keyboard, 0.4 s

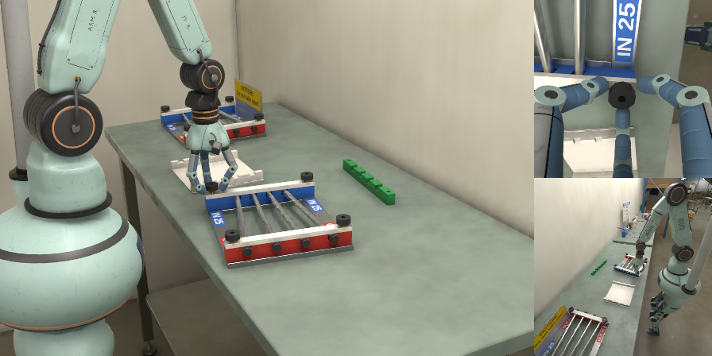R -148 552 1373, 0 100 0, -98 0 22, 36, tips 0 -26 146, 23 13 147, -23 13 147. Base. Camera 623, -1 37 93, 100 4 0

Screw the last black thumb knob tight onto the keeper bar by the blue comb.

> q32 x13 thumb 0 4 -1 index -5 -3 -2 middle 6 -3 -2
